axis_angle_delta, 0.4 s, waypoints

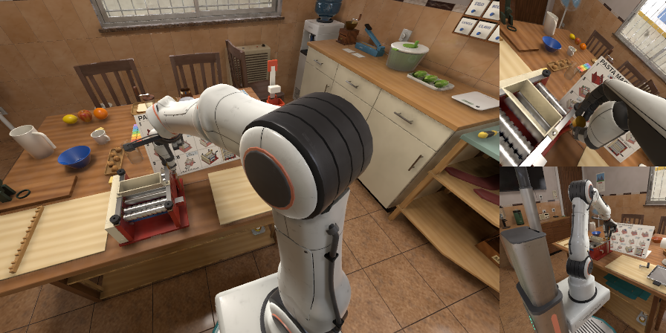R 623 251 188, 0 0 -100, 96 29 0, 22, tips 21 43 177, 34 86 178, 9 87 177, -14 61 79, -31 59 72. Base. Head -18 46. Camera 18 133 725, 66 -21 -72, -30 -95 0

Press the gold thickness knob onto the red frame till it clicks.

position: -0.1 0.1 -1.4; rotation: -0.18 0.90 -0.39 1.3; gripper: 0.7; thumb: 0.4 2.6 -0.8; index: -0.2 -1.3 -0.5; middle: -0.1 -1.2 -0.5; ring: 0.0 0.0 0.0; little: 0.1 0.0 0.0
base: 0.0 0.0 0.0
head: 0.1 0.0
